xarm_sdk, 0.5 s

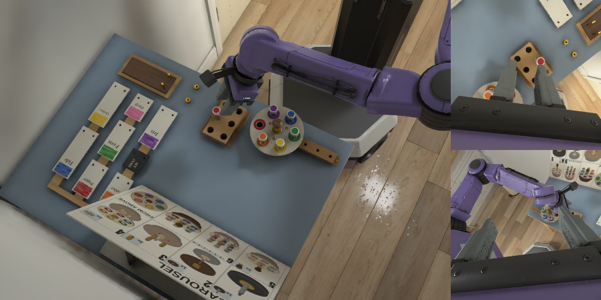R 356 -66 583, 24 75 -61, 83 -49 -27, 94. L 524 44 170, 36 -20 -91, -49 -87 0, 30. Camera 775 455 1137, -17 -31 -93, -75 66 -9
right.set_servo_cartesian([355.7, -65.6, 582.5, -156.5, -47.9, 41.6])
right.set_gripper_position(850)
left.set_servo_cartesian([524.3, 44.3, 169.6, -179.8, -24.3, -29.4])
left.set_gripper_position(269)

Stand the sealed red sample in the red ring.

right.set_servo_cartesian([356.0, -66.0, 582.5, -156.4, -48.0, 41.6])
left.set_servo_cartesian([524.7, -2.5, 102.3, -180.0, -25.0, -28.9])
